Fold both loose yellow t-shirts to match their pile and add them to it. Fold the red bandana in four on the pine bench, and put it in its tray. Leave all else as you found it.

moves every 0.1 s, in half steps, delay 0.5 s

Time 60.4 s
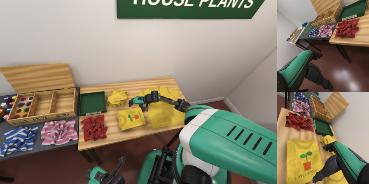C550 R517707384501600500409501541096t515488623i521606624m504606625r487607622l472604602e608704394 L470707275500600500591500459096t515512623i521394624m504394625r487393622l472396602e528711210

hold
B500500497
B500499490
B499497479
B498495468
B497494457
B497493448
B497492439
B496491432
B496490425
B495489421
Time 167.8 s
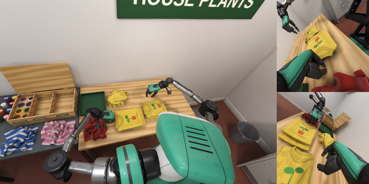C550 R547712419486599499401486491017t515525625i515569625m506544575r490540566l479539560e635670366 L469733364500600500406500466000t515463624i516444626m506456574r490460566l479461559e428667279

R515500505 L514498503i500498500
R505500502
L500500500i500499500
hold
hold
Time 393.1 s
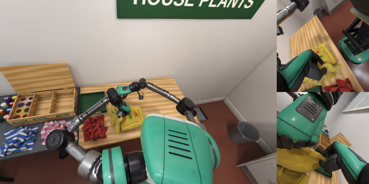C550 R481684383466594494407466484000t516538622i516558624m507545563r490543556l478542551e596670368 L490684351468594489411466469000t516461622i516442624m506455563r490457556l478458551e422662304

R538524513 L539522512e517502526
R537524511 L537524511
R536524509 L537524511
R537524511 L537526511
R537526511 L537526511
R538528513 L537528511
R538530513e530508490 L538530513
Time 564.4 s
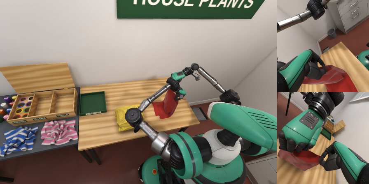C550 R588683425487599497403486480000t515541623i518552624m507545563r490543556l478542551e680663388 L596689396500600500404500471000t516460623i516445623m507455563r490457556l478458551e510665340

hold
hold
L499500498
hold
hold
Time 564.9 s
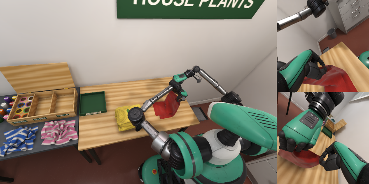C550 R593689427486599497403486480000t515541623i518552624m507545563r490543556l478542551e685666386 L602695397500600500404500471000t516460623i516445623m507455563r490457556l478458551e514667343

hold
R512514504 L512514504
R525528507 L524528506
R532536509 L528538506
R526534507 L524534506
R517532506 L519532503
R510528504 L514528503
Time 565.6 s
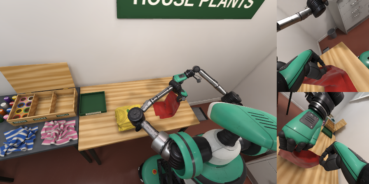C550 R593689427487599497403486479000t515541623i518552624m507545563r490543556l478542551e685666386 L602695397500600500404500471000t516460623i516445623m507455563r490457556l478458551e514667343

R507524501502500499500 L510526503
R507522501 L507522501
R504518500 L504518500
R501514502 L500514500
R495510498 L495510498501500502500
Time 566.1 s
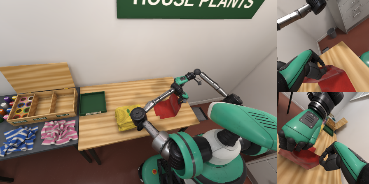C550 R600697429486599497403486479000t515541623i518552624m507545563r490543556l478542551e689670385 L608703398500600500404500471000t516460623i516445623m507455563r490457556l478458551e517671345

R488508496499500503500 L490506496500500504500e493492499
R477506492e493500503 L483504494498500505500
R468504491499500503500 L475502493498500505500
R459502489501500502500 L468502491498500505500
R456504487499500503500 L464502491499500507500
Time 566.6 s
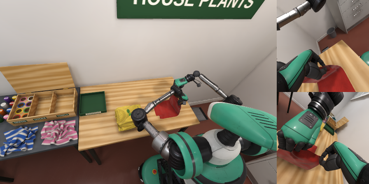C550 R601702429487599497403486479000t515541623i518552624m507545563r490543556l478542551e690672384 L609708399500600500404500471000t516460623i516445623m507455563r490457556l478458551e519674345

R456504487499500503500 L463504489499500507500
R459506489500500504500 L466506490499500507500
R461510488 L470508490496500506500
R463516489 L470512490496500506500
R463520489501500502500 L470516490497500508500
